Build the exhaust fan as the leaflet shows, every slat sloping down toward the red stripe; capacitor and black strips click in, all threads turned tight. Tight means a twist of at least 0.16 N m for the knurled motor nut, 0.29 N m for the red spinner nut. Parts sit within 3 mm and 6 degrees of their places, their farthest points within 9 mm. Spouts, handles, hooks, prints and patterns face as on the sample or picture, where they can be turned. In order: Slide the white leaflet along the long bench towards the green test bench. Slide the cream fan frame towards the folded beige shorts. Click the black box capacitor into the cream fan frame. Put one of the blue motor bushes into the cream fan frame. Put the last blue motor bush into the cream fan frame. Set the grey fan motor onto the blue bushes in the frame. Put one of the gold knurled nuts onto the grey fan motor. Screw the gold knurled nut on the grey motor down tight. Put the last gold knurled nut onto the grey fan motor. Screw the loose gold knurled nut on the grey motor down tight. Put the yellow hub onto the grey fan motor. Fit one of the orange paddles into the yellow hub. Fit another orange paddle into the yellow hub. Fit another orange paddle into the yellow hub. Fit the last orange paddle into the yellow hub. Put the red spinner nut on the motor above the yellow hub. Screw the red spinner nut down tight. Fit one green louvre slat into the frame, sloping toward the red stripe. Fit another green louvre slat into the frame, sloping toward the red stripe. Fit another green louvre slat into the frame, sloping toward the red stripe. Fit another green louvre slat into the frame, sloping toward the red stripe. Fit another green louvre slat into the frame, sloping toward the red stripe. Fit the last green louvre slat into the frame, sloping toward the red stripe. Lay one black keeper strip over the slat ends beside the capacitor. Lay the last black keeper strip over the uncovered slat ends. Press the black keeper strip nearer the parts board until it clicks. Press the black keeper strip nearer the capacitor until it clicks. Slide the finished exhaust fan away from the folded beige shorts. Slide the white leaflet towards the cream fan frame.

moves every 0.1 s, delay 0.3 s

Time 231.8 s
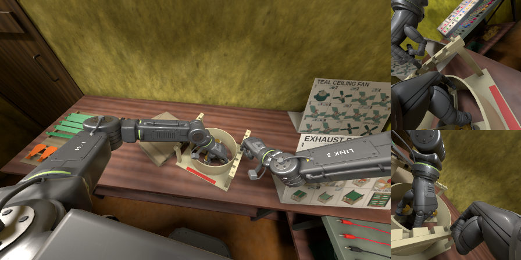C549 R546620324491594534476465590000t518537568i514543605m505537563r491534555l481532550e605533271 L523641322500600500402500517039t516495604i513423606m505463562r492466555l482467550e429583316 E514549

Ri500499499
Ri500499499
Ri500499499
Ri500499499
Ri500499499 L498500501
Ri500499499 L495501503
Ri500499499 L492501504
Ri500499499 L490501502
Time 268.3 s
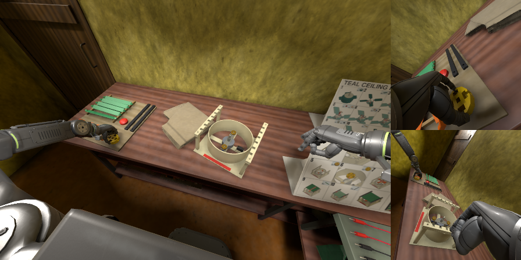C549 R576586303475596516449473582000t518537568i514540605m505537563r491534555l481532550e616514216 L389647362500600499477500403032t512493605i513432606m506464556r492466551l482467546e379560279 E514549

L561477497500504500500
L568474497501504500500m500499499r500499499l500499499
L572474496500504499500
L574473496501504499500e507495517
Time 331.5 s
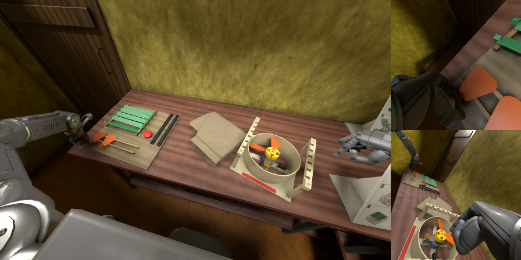C549 R598585298475596516449473582000t518537568i514540605m505537563r491534555l481532550e617518207 L362651354533593488588464468006t514475591i515449592m506463562r492466555l482467550e385562289 E514549

Lt501493497i501506497
Ll500500498
L500496499t501492498i501507497m500500497r500500498l500500498
L500489499r500500498
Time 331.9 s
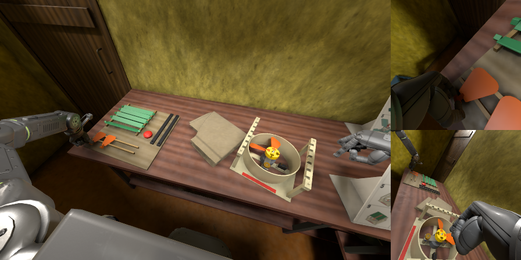C549 R598585298475596516449473582000t518537568i514540605m505537563r491534555l481532550e617518207 L362651354533593488588464468005t514475590i515451591m506463561r492466554l482467549e385562289 E514549

L502482498t501492497i501508497m500500497r500500498l501500498
L505477498m500500497r500500498
L509471498500500501500
L513465498501500502500m500500498r499500498l500500498
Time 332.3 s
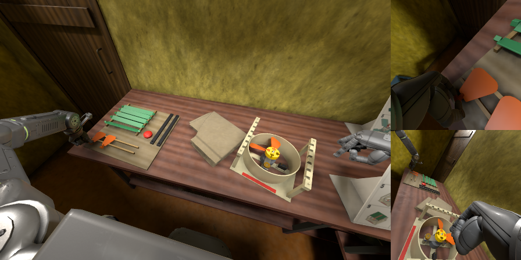C549 R598585298475596516449473582000t518537568i514540605m505537563r491534555l481532550e617518207 L362650354533593488588464468004t515474590i515451592m506463557r492466551l482467547e384562288 E514549

L517457497501500502500
L522450496501500503500
L523448496501500503500
L522451496501500503500m500499499r500499499l500499499
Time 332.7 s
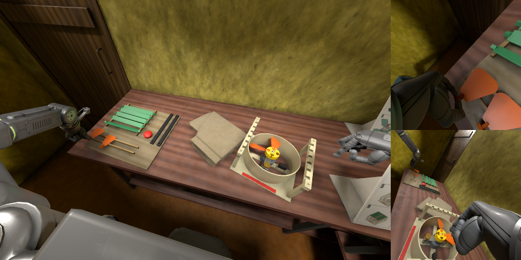C549 R598585298475596516449473582000t518537568i514540605m505537563r491534555l481532550e617518207 L364641354533594488588465468004t515474591i515451592m506463554r492466549l483467545e381559284 E514549

L518460497
L513470497500500501500
L509481498
L505490498
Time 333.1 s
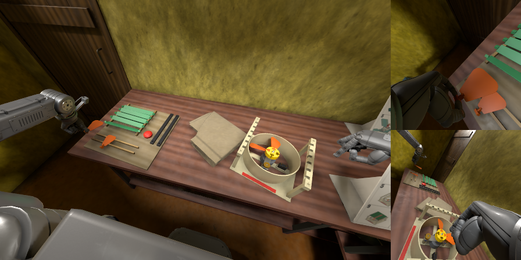C549 R598585298475596516449473582000t518537568i514540605m505537563r491534555l481532550e617518207 L371624353529595490589470467005t515474591i515451592m506462553r492466548l482466543e377556276 E514549

L502495499500500500500
hold
hold
hold
